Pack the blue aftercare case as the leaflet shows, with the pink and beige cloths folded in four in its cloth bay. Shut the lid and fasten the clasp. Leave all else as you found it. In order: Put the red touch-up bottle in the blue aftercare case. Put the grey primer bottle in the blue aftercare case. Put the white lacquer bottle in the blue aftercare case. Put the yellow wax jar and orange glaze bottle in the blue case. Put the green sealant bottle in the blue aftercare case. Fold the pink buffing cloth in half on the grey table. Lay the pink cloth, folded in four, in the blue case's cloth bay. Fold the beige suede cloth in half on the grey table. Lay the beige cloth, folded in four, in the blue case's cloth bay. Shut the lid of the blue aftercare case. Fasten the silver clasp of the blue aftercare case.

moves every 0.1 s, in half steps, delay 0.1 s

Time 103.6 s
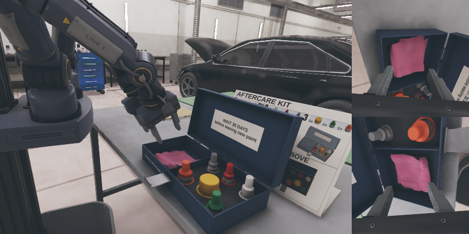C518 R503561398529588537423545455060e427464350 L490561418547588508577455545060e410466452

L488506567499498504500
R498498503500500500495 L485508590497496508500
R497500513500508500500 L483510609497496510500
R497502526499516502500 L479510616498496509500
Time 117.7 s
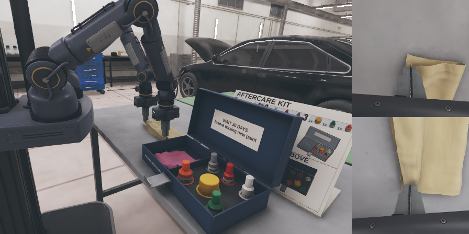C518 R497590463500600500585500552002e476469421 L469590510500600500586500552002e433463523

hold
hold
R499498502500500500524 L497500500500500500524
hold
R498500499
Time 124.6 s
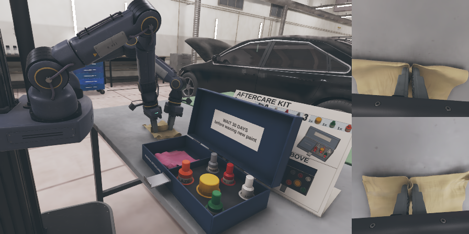C518 R484596486516598509452500587005e477475434 L501596495485599492548500412005e449498529

hold
hold
L497504500500500500490
hold
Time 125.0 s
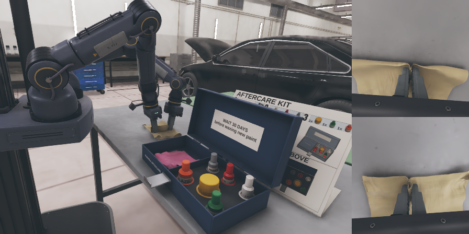C518 R484596486515598509452500588004e478475434 L501596495485599492548500412005e449498529

hold
R497492498 L498490499
R498476496 L500474497500498500500
R499450492500496500500 L501450496500496500500
R501428486500492500500 L501428493500492500500
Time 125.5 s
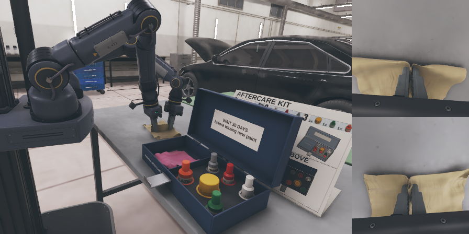C518 R485592485515598509452500588004e476471431 L501593495485598491549500413004e448494529

R507416478499482502500 L500412487500482500500
R512412469497472500500 L501408483500472500500
R520412459497460498500e481466411 L503408480498462499500
R525420453497452498500e481476408 L503416474497454498500
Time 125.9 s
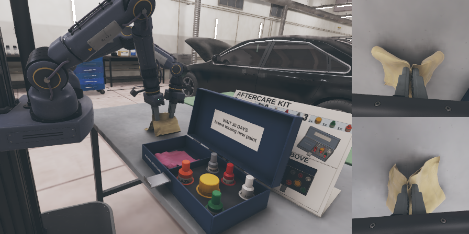C518 R487574480514598510438501579004e471462414 L502574492487599489562499422005e444483529

R531432445497450498500e478484411 L506430467497448498500
R534446438497448495500 L508444458497448495500
R540456430496444492500 L510456449496446492500
R542468428496444492500 L509466443496446492500
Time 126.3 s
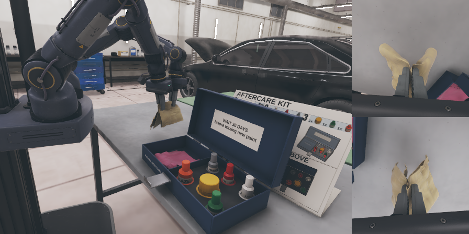C518 R495560467513598513413504550004e465458395 L504560483496598483587495451004e440473525

R544476428496446489500 L510474439497446490500
R547480425497444488500 L514478434497446488500
R548484423498444486500e480512435 L513484429498446486500
R551488423500446484500e481518434 L516488426500446484500
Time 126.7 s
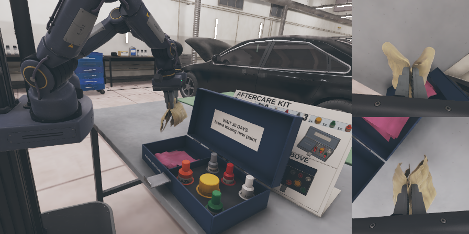C518 R505555451514597517401513511004e460459381 L507555469511598482599487490004e437466515

R548494423501448483500e480522438 L515494423502448484500
R551498420501448483500e481530437 L518496417502448484500
R549500419502452484500 L520498414502454484500
R549502419502458484500 L523502413502458484500
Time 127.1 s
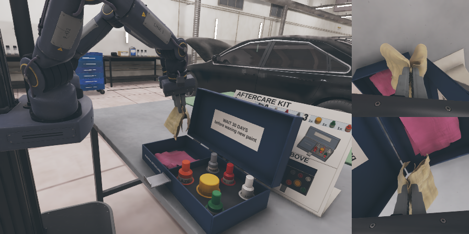C518 R516554433518595524406524474004e456465367 L511554452528596491593476526004e435465494

R547506425503466487500 L525506420503466487500
R543512437503474490500 L525512433503474490500
R536524457501484493500 L526524457502482494500
R532534479499490494500 L525534479502490497500
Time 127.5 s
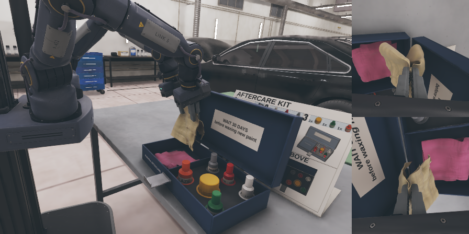C518 R527556418519593532417532455004e455474358 L517556435537593501582467546004e436474476

R522542497 L518542497
R510546503500498497500 L511548506
R496544499e510530490 L496546505500498497500
R482540493502500497500 L482542496
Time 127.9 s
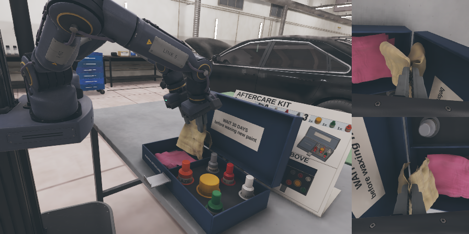C518 R531566417520593532419534452004e459481357 L521566433538593503581466548004e439481473

R471536485504500495500 L470538486504500495500
R463536479503500492500 L462536480505500494500
R459532478505500491500 L459532480506500489500
R459530478506500487500 L458532479506500489500
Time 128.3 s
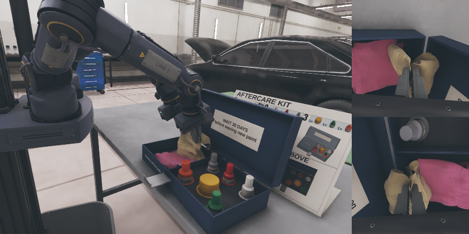C518 R525575413523591535420538453004e454483352 L515574430542591505579461547004e435481466

R459530478506500487500 L458530479507498488500
R459530478507500488500 L459530480507498488500
R461530479506500489500 L461530482507500488500
R465528480506500489500 L464528481506500489500
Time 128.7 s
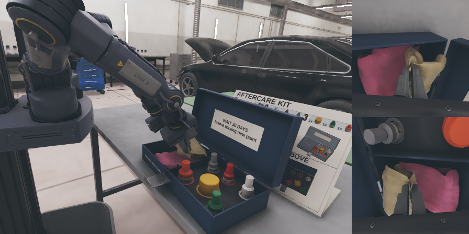C518 R516582408531586539424548456004e447484346 L507581425550586509575452545004e427482455

R470524484506498489500 L467526484506500492500
R471522485505500491500 L471522485506500492500
R477516490502500494500 L477516490503498492500
R485510493501500496500 L485508496502498494500
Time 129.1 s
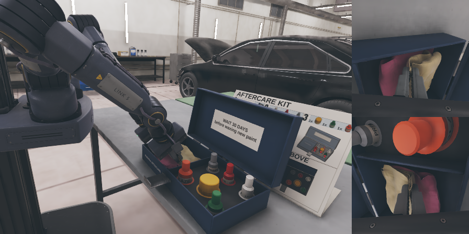C518 R510587404537583542428554457004e442488342 L500587421555583513572445543004e420485447

L493504499501500498500
R497498500501500498500
hold
hold
